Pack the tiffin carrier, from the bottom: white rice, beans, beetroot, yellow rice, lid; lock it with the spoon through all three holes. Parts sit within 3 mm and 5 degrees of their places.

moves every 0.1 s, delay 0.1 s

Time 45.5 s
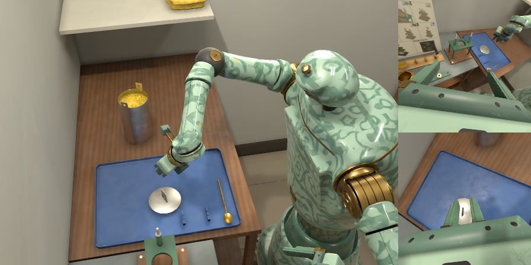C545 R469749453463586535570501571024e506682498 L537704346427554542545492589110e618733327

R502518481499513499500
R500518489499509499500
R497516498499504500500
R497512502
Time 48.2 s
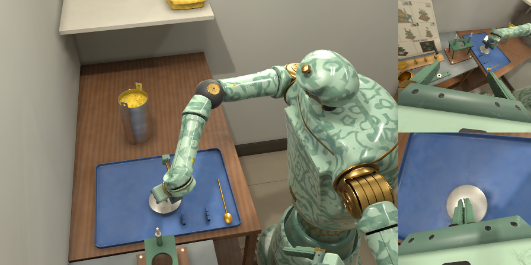C545 R467771449472587541583500556003e505698490 L537704346427554542545492589110e618733327

R501479500500495500500
R500468500499492500500
R500460502500490500500
R500458509500489500500
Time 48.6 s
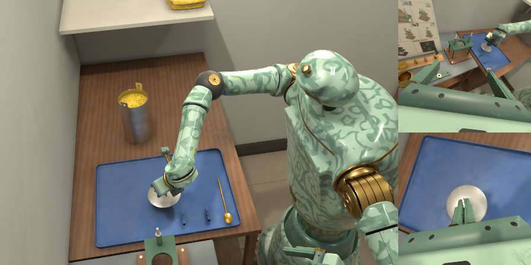C545 R467758449467587537575500566003e505688494 L537704346427554542545492589110e618733327

R499459518500489500500
R498461529500490500500
R498465537501491499500
R498470542501492499500
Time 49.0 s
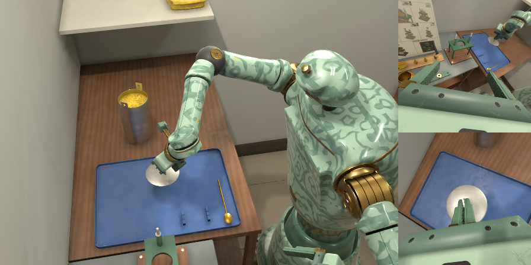C545 R467741460461587531564501577003e506675510 L537704346427554542546492589110e618734327

R498473545501492500500
R498474547500493500500
R497474547500493499500
R497475547501493499500
